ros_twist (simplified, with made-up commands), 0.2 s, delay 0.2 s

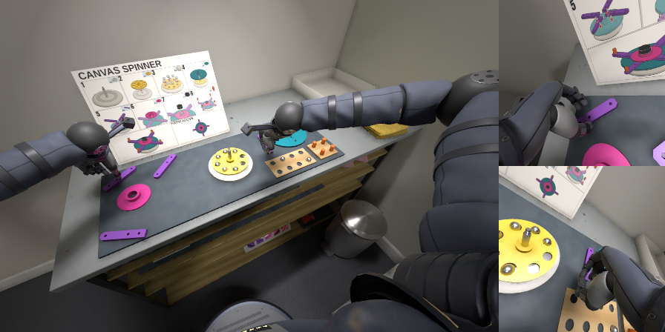R 567 -232 911, 0 -1 -100, 100 -6 0, 0, tips 17 40 107, 19 53 108, 6 44 74, -10 40 66, -22 39 60. L 633 266 900, 0 0 -100, -74 -68 0, 32, tips 15 -23 125, 24 -70 126, 6 -70 125, -10 -40 66, -21 -39 59. Base. Camera 126 -25 1357, 64 -22 -74, -32 -95 0

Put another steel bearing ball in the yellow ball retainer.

right_twist: {linear: {x: -0.040, y: -0.148, z: -0.054}, angular: {x: 0.00, y: 0.00, z: 0.16}}
right_gripper: {position: 0.011}
right_thumb: {thumb_x: 0.000, thumb_y: -0.033, thumb_z: 0.000}
right_index: {index_x: -0.001, index_y: 0.033, index_z: 0.000}
right_middle: {middle_x: 0.000, middle_y: 0.000, middle_z: 0.000}
right_ring: {ring_x: 0.000, ring_y: 0.000, ring_z: 0.000}
right_little: {little_x: 0.000, little_y: 0.000, little_z: 0.000}
left_twist: {linear: {x: 0.000, y: 0.000, z: 0.000}, angular: {x: 0.00, y: 0.00, z: 0.00}}
left_gripper: {position: 0.032}
left_thumb: {thumb_x: 0.000, thumb_y: 0.000, thumb_z: 0.000}
left_index: {index_x: 0.000, index_y: 0.000, index_z: 0.000}
left_middle: {middle_x: 0.000, middle_y: 0.000, middle_z: 0.000}
left_ring: {ring_x: 0.000, ring_y: 0.000, ring_z: 0.000}
left_little: {little_x: 0.000, little_y: 0.000, little_z: 0.000}
cmd_vel: {linear: {x: 0.000, y: 0.000}, angular: {z: 0.00}}
